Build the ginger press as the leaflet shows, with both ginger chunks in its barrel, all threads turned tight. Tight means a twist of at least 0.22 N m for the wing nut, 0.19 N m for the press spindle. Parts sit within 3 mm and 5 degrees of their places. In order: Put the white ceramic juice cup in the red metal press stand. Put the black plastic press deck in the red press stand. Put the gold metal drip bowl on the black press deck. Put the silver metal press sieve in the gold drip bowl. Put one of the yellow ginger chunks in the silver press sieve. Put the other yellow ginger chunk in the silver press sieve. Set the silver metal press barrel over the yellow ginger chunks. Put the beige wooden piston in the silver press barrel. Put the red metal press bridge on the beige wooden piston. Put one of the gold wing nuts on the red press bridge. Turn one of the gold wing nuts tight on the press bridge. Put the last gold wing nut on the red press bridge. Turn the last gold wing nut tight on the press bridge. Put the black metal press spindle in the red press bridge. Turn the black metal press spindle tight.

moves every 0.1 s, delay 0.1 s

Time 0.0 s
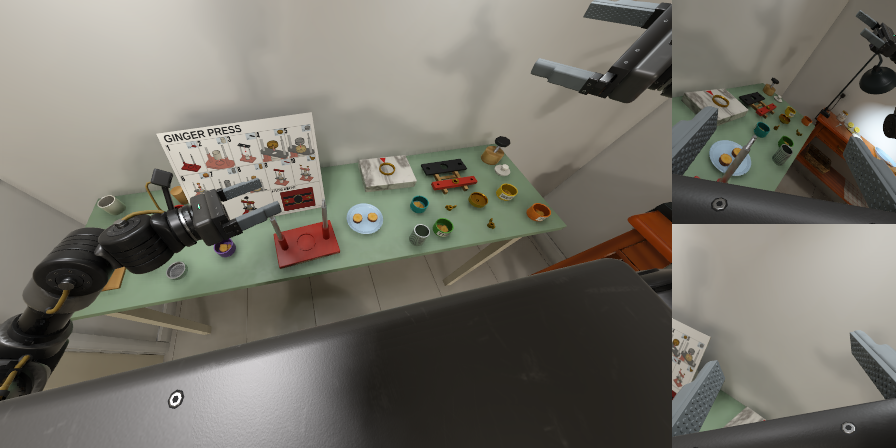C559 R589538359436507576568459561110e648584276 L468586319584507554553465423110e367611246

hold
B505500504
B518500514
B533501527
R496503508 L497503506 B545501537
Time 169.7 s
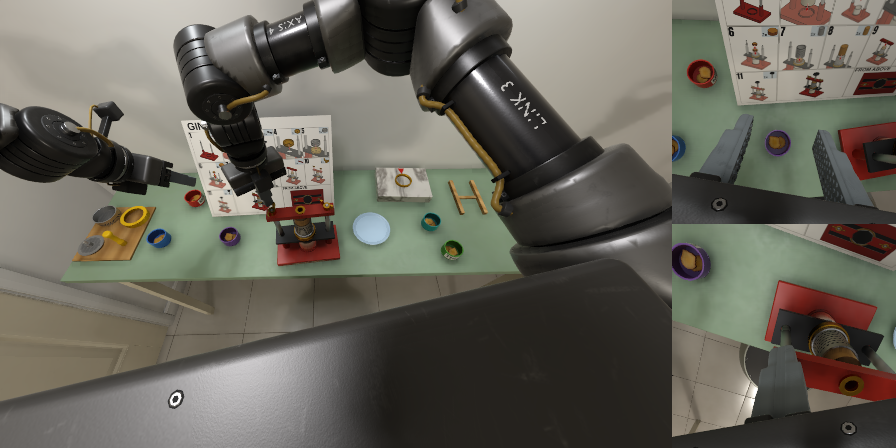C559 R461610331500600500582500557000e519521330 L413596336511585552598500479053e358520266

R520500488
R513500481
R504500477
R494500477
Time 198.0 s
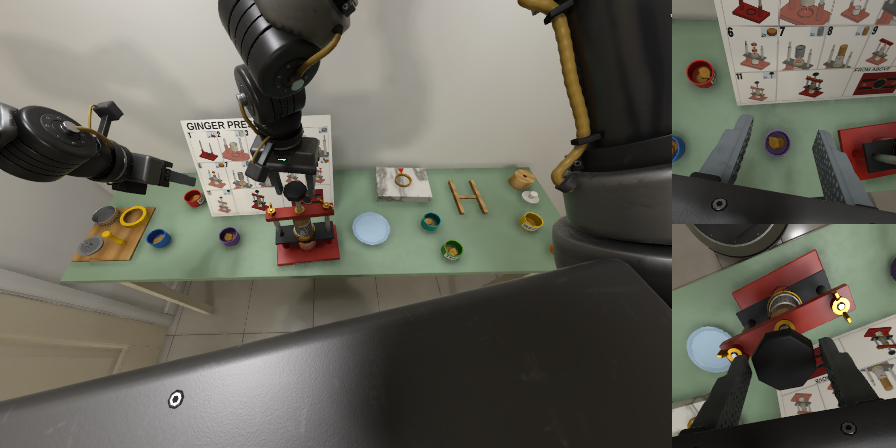C559 R479597328500600500401500510060e531491318 L413596336511585552598500479053e358520266

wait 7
R502500500
hold
hold
R501500500500522500500
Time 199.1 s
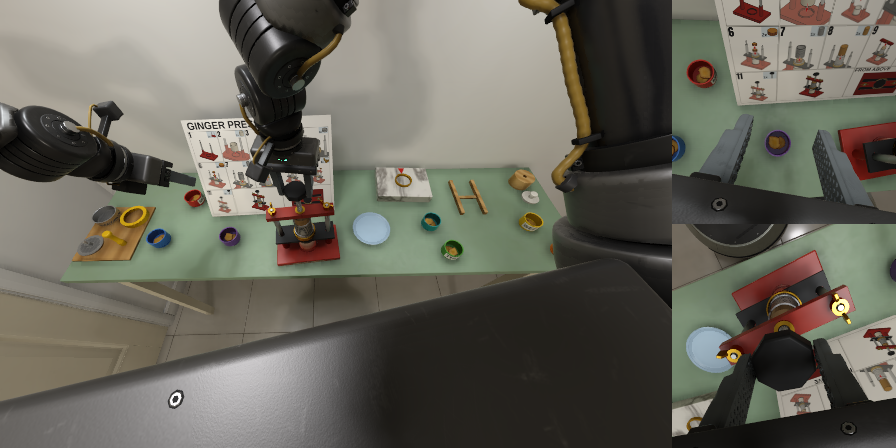C559 R479597328500600500401500510051e531491318 L413596336511585552598500479053e358520266

R501500500500544500500
R501500500500552500500
R501500500500553500500
R501500500500554500500
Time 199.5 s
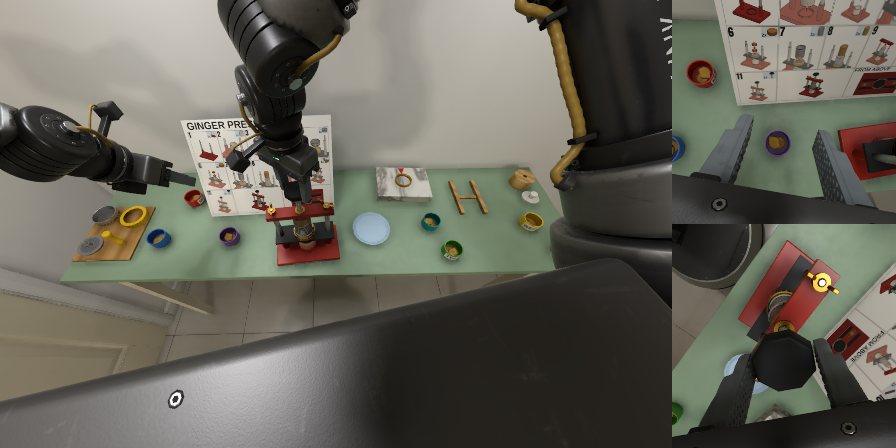C559 R479597328500600500424500565051e533493321 L413596336511585552598500479053e358520266

R501500500500553500500e503507507
R501500500500553500500
R501500500500553500500
R501500500500553500500
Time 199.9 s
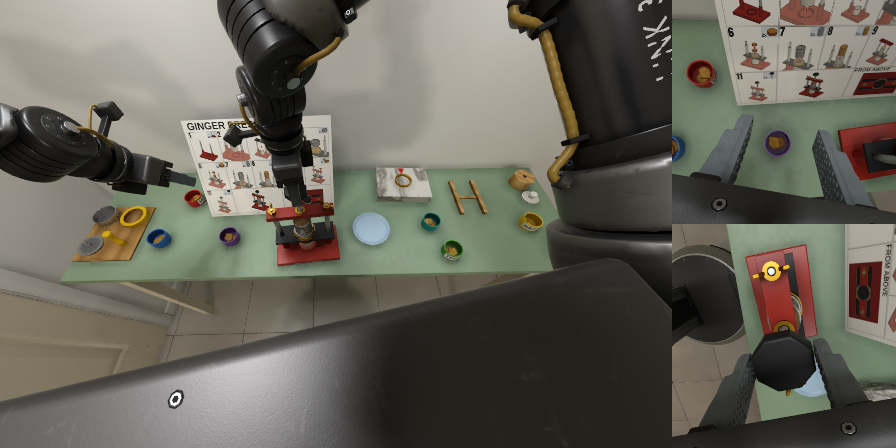C559 R479598328500600500493500600051e535497324 L413596336511585552598500479053e358520266

R501500500500552500500
R501500500500552500500e502508506
R501500500500553500500
R501500500500552500500
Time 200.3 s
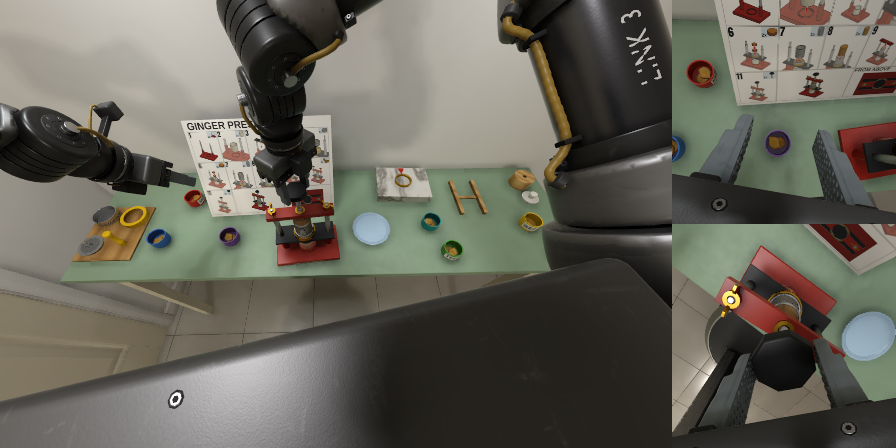C559 R479598328500600500565500576051e536501328 L413596336511585552598500479053e358520266

R501500500500552500500
R501500500500553500500e502508505
R501500500500553500500
R501500500500553500500
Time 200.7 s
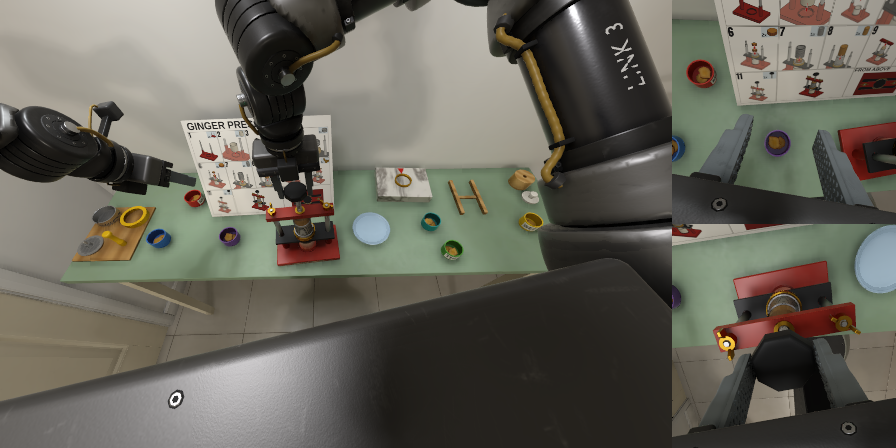C559 R479598328500600500600500507051e537505330 L413596336511585552598500479053e358520266

R501500500499552500500
R501500500499553500500e502507504
R501500500500553500500
R502500500500552500500e498497498
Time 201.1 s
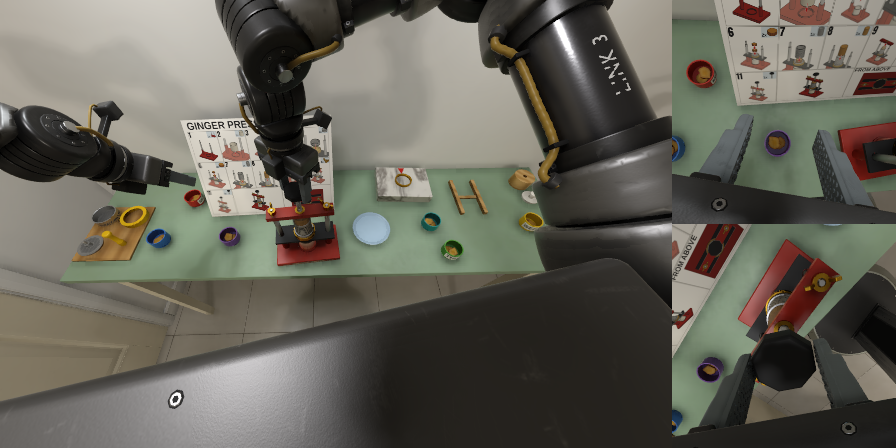C559 R479598328499600500576500434051e538509333 L413596336511585552598500479053e358520266

R502500500500552500500
R502500500500553499500e499501500
R502500500500549499510e498496497
R502500500500531500509
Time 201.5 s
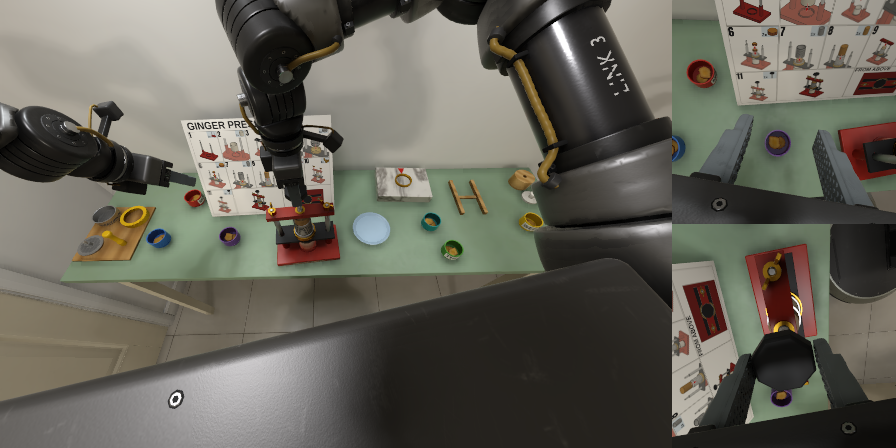C559 R479598328500600500499500400051e538509332 L413596336511585552598500479053e358520266

R502500500500511500500
hold
R499500500500496500500
R499500499500478500500
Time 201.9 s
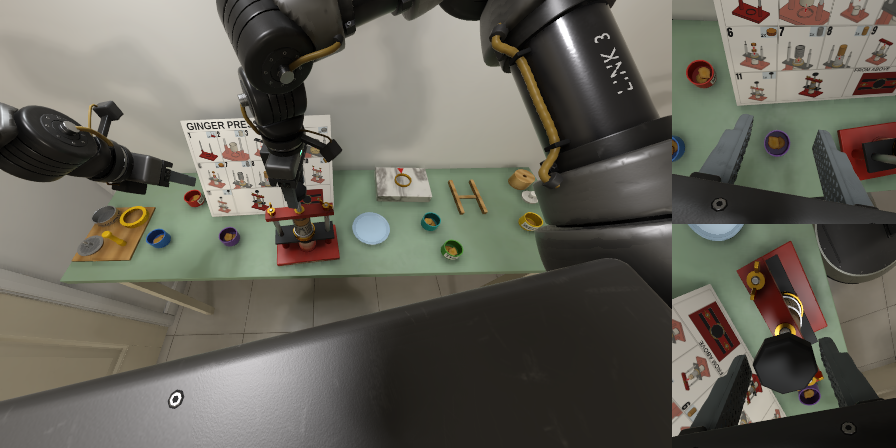C559 R479598328500600500490500401060e538508333 L413596336511585552598500479053e357520266

R500500499500458500500e498491495
R500500499500448500500
R500499500500447500500
R500500500500447500500
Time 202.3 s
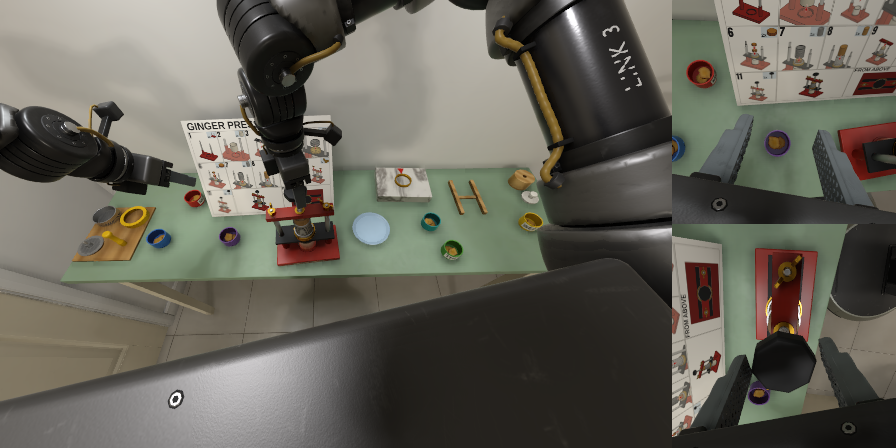C559 R479598328500600500549500413060e537506331 L413596336511585552598500479053e358520266

R500500500500447500500e498488492
R500500500500447500500
R501499500500447500500
R501499500500447500500
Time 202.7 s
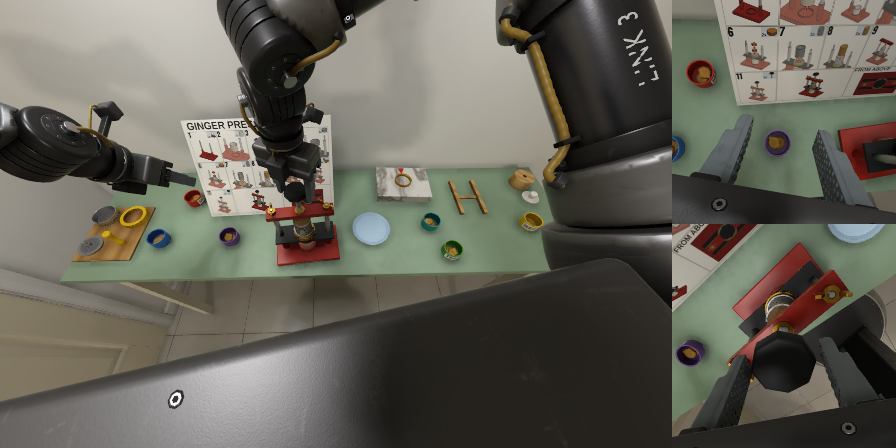C559 R479598328500600500596500473060e536502328 L413596336511585552598500479053e358520266

R500500500500447500500
R500500500500446501500e496489491
R500500500500447501500
R500499500500448500500
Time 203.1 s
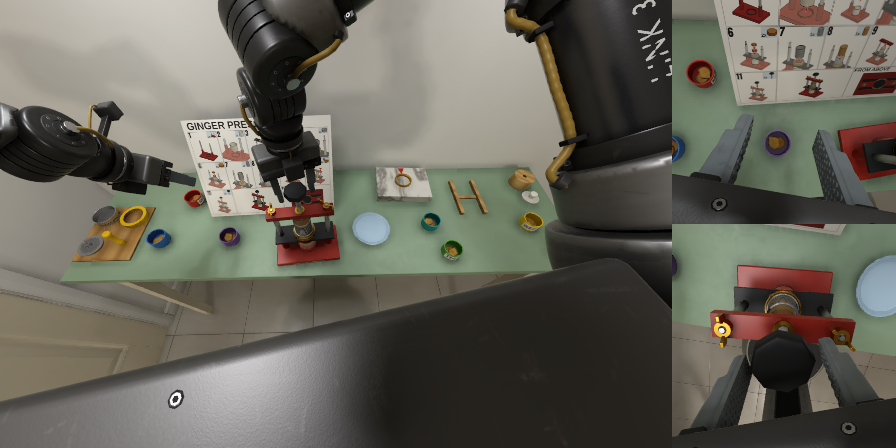C559 R479598328500600499587500550060e535498325 L413596336511585552598500479053e358520266

R500500499500447500500
R500500500500447500500
R501500500500447500500e496490490
R501499500500447501500
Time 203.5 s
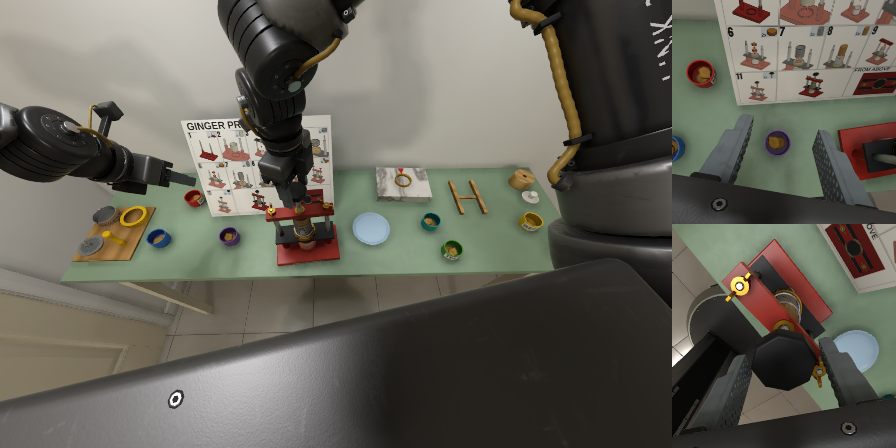C559 R479598328501600500526500597060e533495322 L413596336511585552598500479053e358520266

R500499500500447501500
R500500500500447500500
R500500500500447500500e497497497
R500500500500448500500
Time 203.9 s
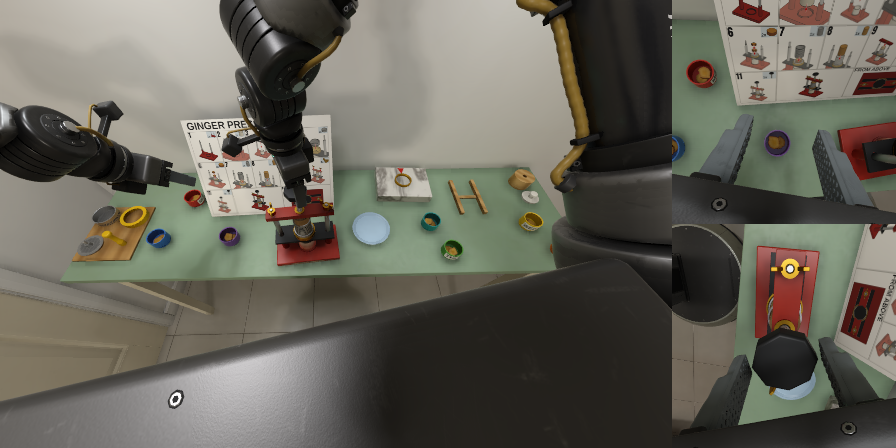C559 R479598328500600500449500586060e531491318 L413596336511585552598500479053e357520266

R500500500500447500500e501501501
R501500500500447500500
R501500500500450500500
R500500500500469500500
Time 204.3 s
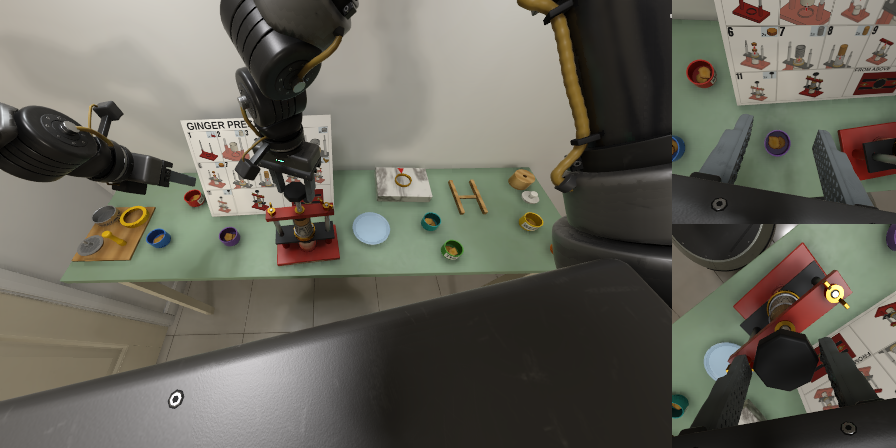C559 R479598328500600500403500525060e531491318 L413596336511585552598500479053e358520266

R499499499500489500500
hold
R501500500500500500487
hold
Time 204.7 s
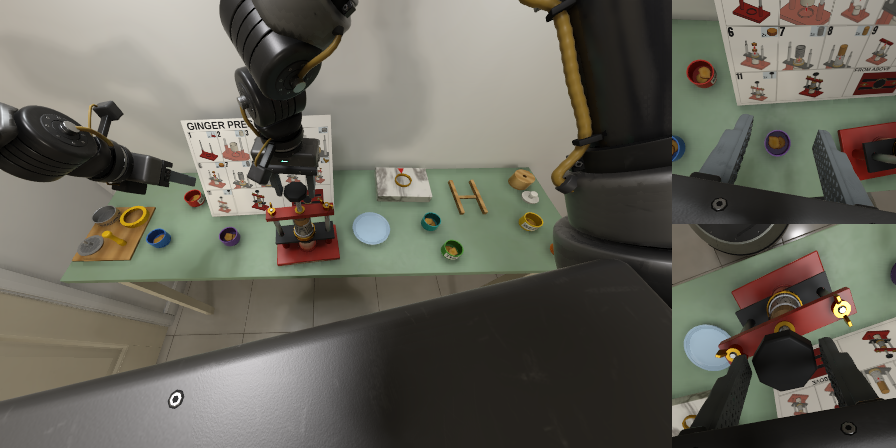C559 R479598328500600500400500507060e530490316 L413596336511585552598500479053e358520266

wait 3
R501500500500500500496
hold
hold
R502500500500522500500
R502500500500544500500
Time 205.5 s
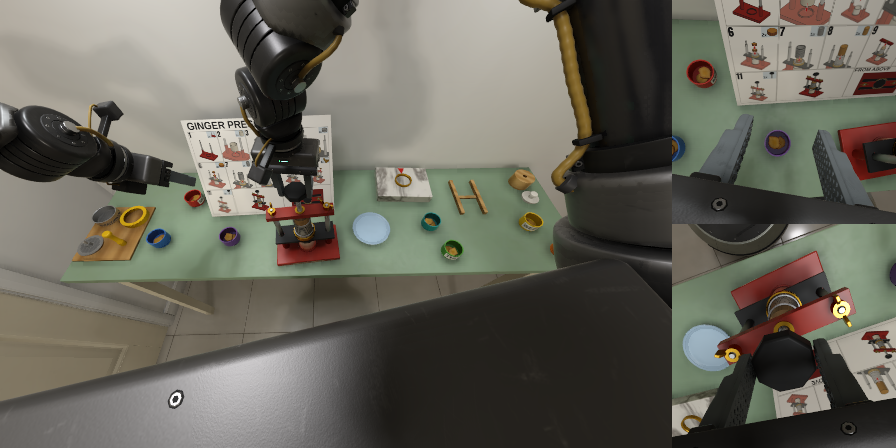C559 R479598328500600500400500507051e530490316 L413596336511585552598500479053e358520266

R502500500500553500500
R502500500499553500500
R502500500499553500500
R502500500500554500500e503508508
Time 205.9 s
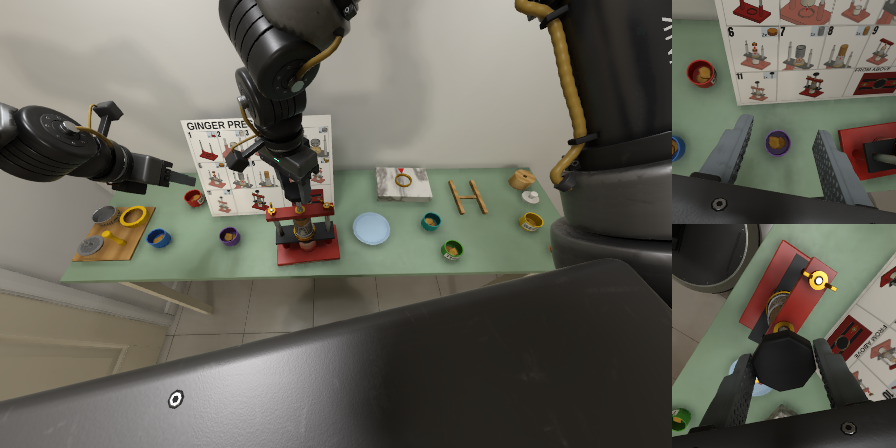C559 R479598328500600500428500569051e533493321 L413596336511585552598500479053e358520266

R502500500500553499500
R502500500500554499500
R502500500500554500500
R502500500500554500500e504508507
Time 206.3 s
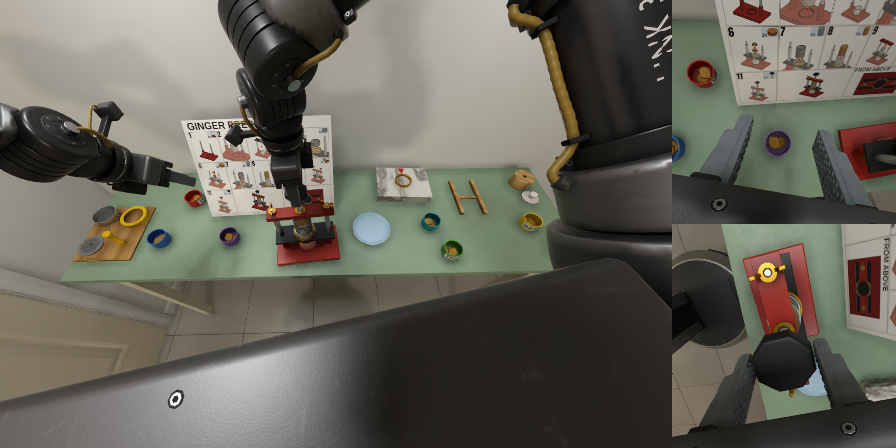C559 R479598328500600500498500600051e534497324 L413596336511585552598500479053e358520266

R502500500500553500500
R502500500499554500500
R502500500499554500500
R502500500500554500500e502508506
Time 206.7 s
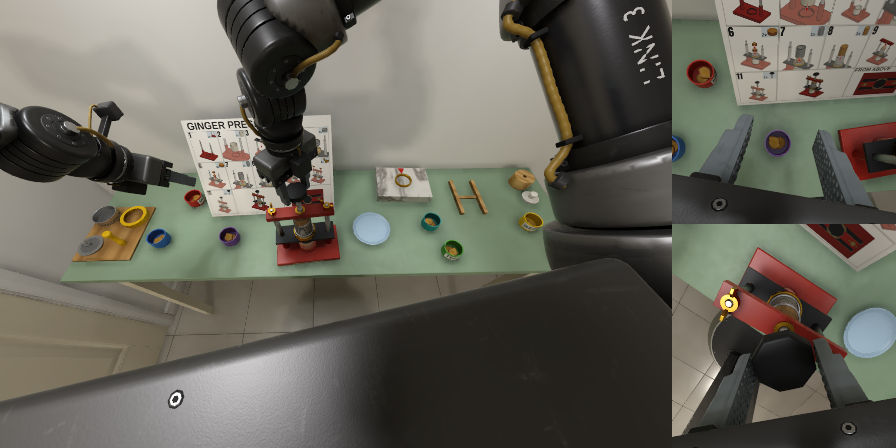C559 R479598328500600500569500572051e536501328 L413596336511585552598500479053e358520266

R502500500500553500500
R501500500499553500500
R501500500499553500500
R501500500500554500500e502508505
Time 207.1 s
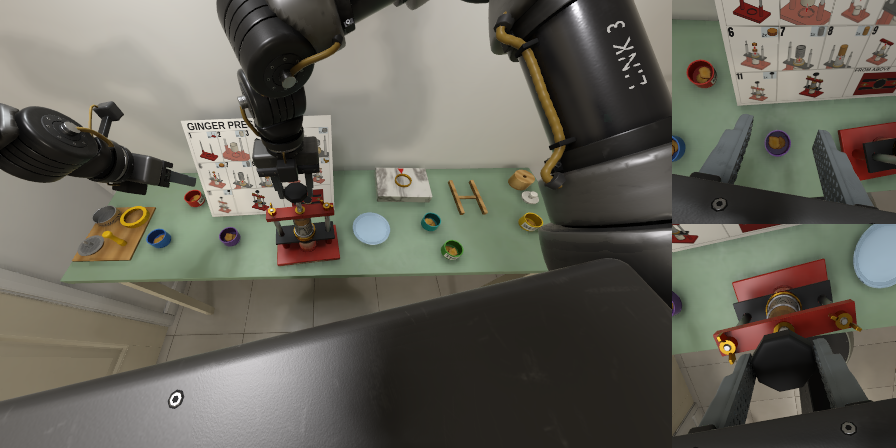C559 R479599328500600500600500502051e537505330 L413596336511585552598500479053e358520266

R501500500500553500500
R501500500500553500500
R501500500500553500500
R501500500500553500500e499501500
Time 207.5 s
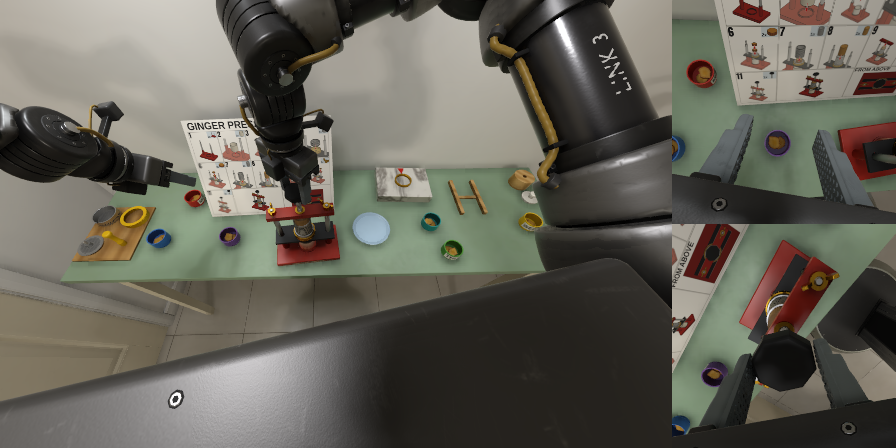C559 R479599328500600500572500430051e538509333 L413596336511585552598500479053e358520266

R501500500500552500500e500496498
R501500500500549500510
R501500500500531500500
hold
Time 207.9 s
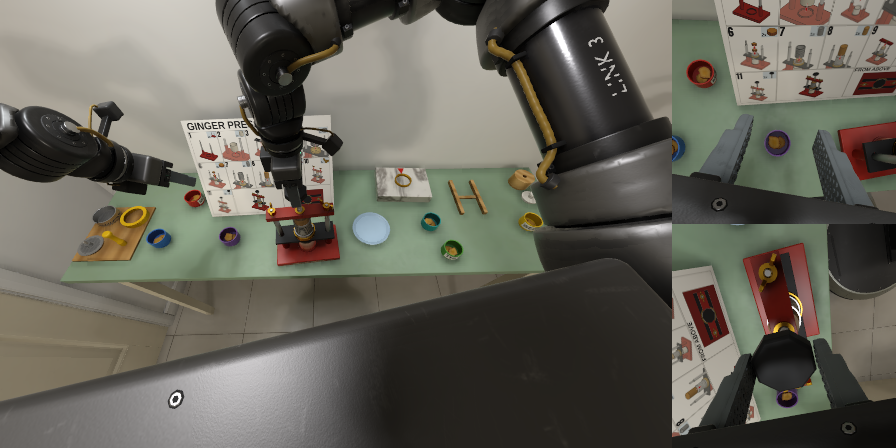C559 R479599328500600500503500400051e538510333 L413596336511585552598500479053e358520266

hold
R500500499500496500500
R500500499500478500500e500494497
R500500500500458500500
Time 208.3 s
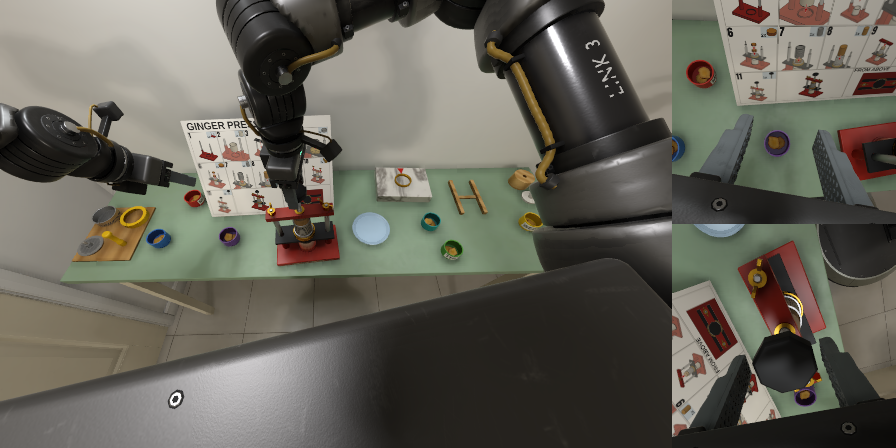C559 R479599328500600500495500400061e537511334 L413596336511585552598500479053e357520266

R500500500500449500500
R500500500500447500500e498490494
R501500500500446500500
R500499499500447500500
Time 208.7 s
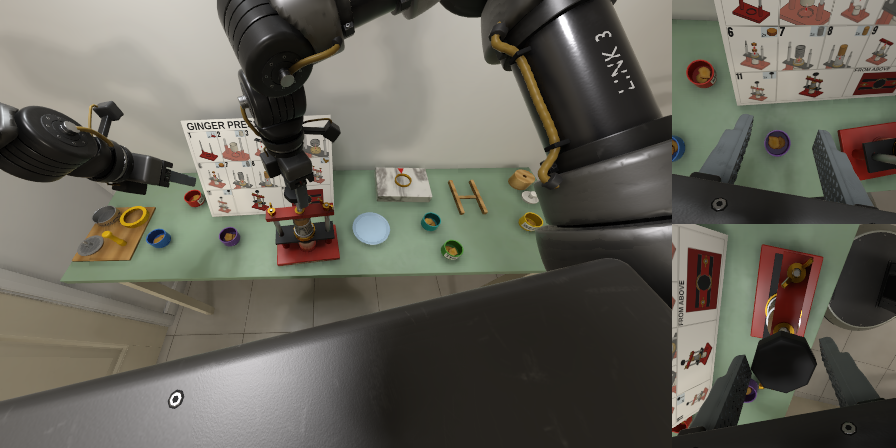C559 R479599328500600500560500420061e537507331 L413596336511585552598500479053e358520266

R500500499500447500500
R500500500500447500500e497489493
R501500501500447500500
R501499500500447500500
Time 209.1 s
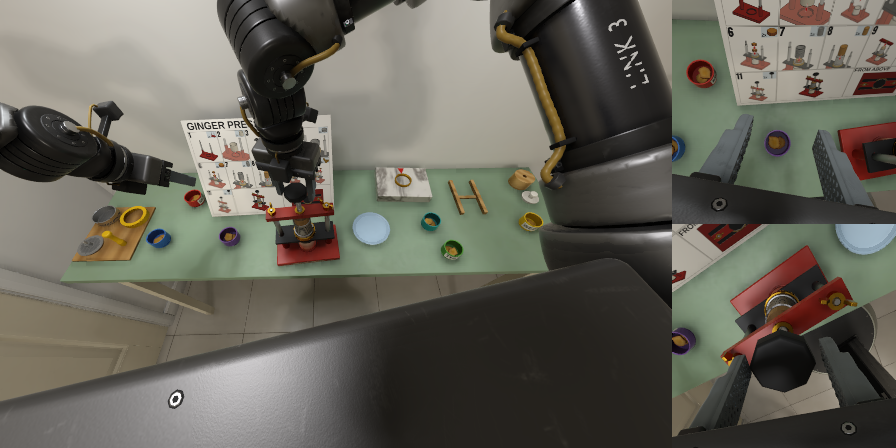C559 R479599328500600500599500486061e536503329 L413596336511585552598500479053e358520266

R500499499500447501500e498490492
R500500500500447501500
R500500500500447500500
R500500500500447500500
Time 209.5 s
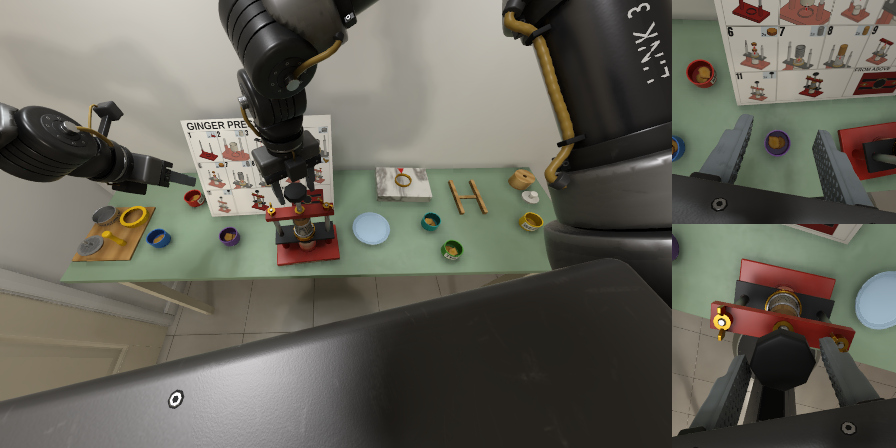C559 R479599328500600500579500561061e535499326 L413596336511585552598500479053e358520266

R500499500500447500500e496490491
R500500500500446500500
R500500500500447501500
R501500500500448501500e496490491
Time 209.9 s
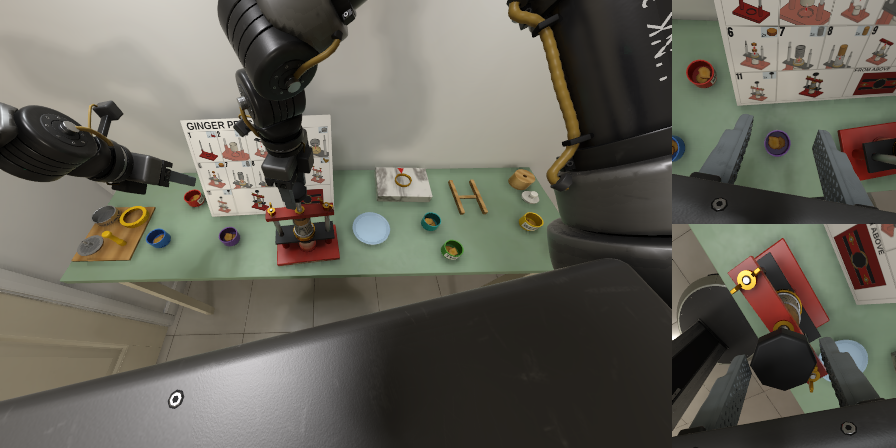C559 R479599328501600500511500599061e533495322 L413596336511585552598500479053e358520266

R501499500500447500500
R500499500500447500500
R500500500500447500500e499499498
R500500500500447500500
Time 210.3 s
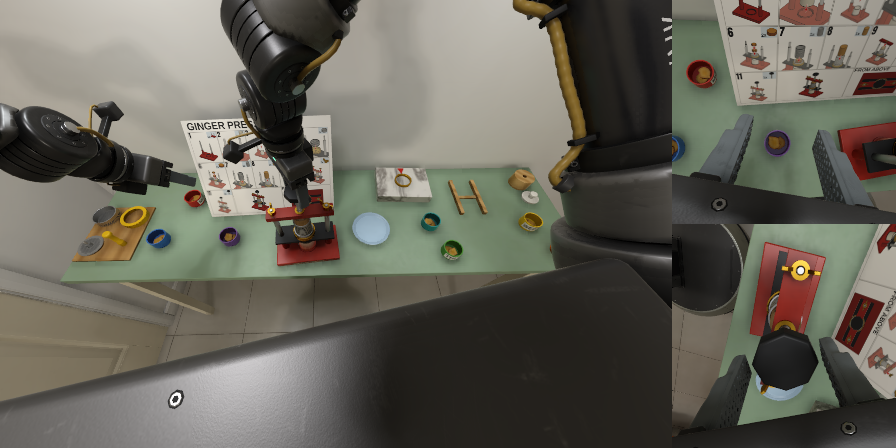C559 R479599328500600500437500578061e531491318 L413596336511585552598500479053e358520266

R500500500500447500500e500500500
R501500500500451500500e501501502
R501500500500469500500
R500500500500488500500
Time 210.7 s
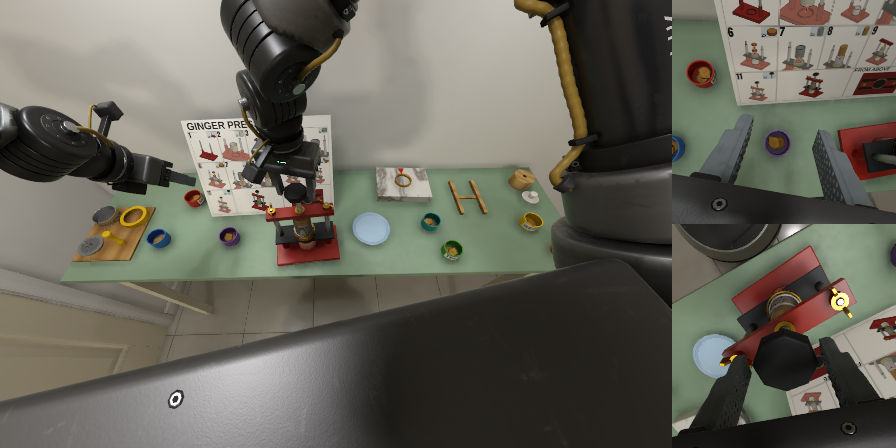C559 R479599328500600500401500512061e531491318 L413596336511585552598500479053e358520266

hold
R500500500500501500486
hold
hold
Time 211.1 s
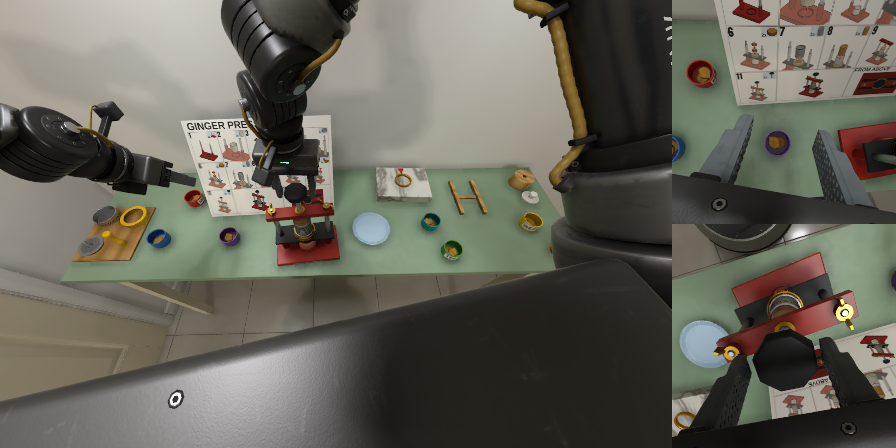C559 R479599328500600500400500502061e531491318 L413596336511585552598500479053e358520266

hold
hold
hold
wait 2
R501500499500522500500
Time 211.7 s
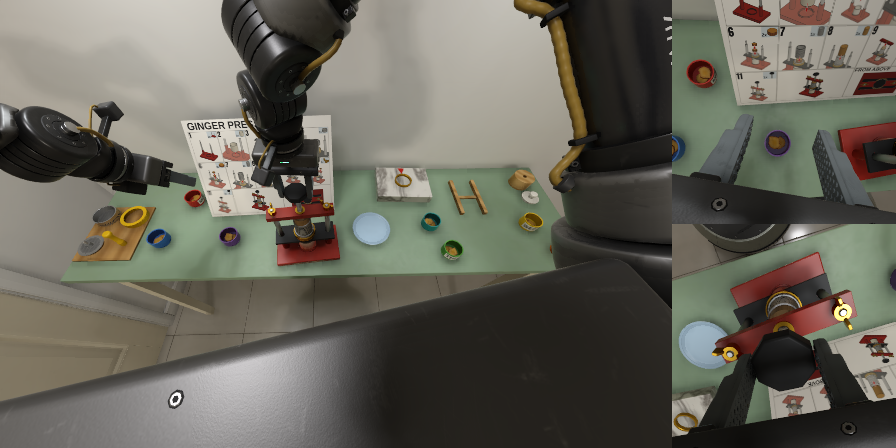C559 R479599328500600500400500502051e531491318 L413596336511585552598500479053e358520266

R501500499500543500500
R501500500499552500500
R501500499499554500500
R501500499500554500500
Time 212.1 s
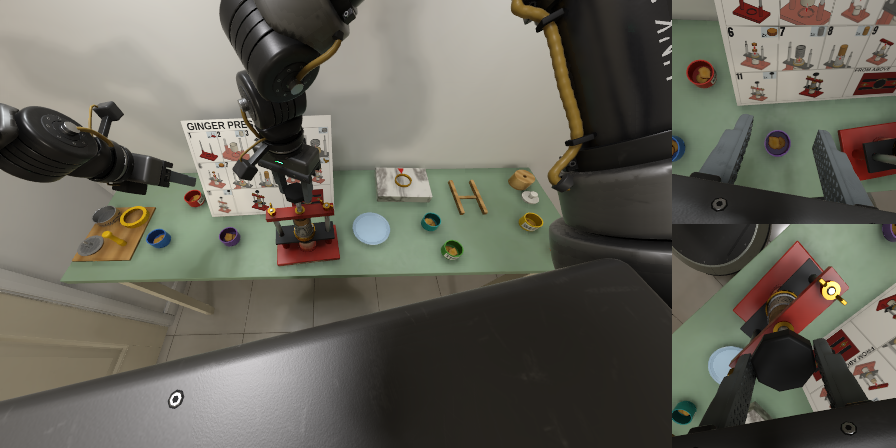C559 R479599328500600500419500559051e533495322 L413596336511585552598500479053e358520266

R501500500500552499500e503507506
R501500500500552500500
R501500500500553500500
R501500500499553500500
